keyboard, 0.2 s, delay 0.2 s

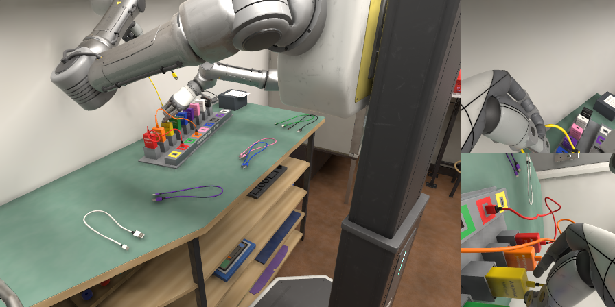R -272 431 1103, -74 67 10, -24 -12 -96, 11, tips 15 31 134, 17 70 136, 7 47 80, -11 44 72. L -297 165 1101, 49 81 31, 54 -1 -84, 0, tips 19 -45 122, 20 -56 124, 7 -48 68, -11 -46 60. Base. Camera 1373, -2 48 88, 100 4 0

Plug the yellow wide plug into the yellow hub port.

R> d20 r14 s7 i1 e1 x1 L> d9 f2 w1
